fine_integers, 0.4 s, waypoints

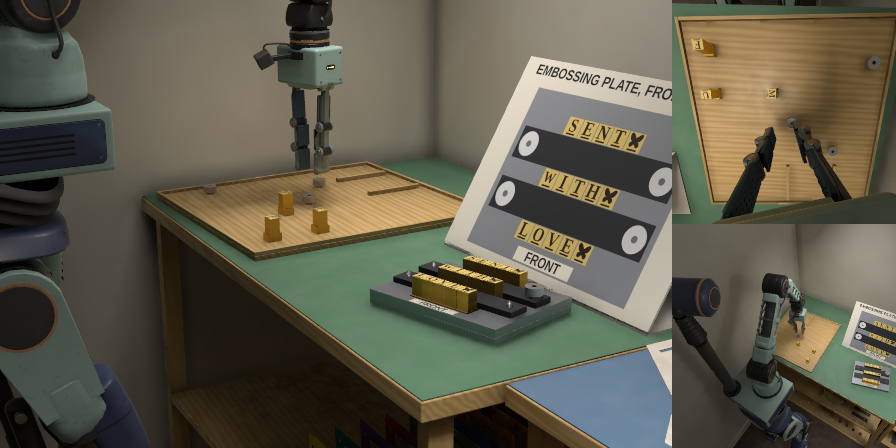R 485 115 88, -1 -1 -100, -28 96 -1, 32. Base. Camera -292 -1476 498, 44 85 -28, 89 -46 -2
48549,11539,8817,4350,-31027,111,3229,0,0,0

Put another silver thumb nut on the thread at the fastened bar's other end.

48547,13418,5974,6309,-30708,28,3229,-12,-4,0
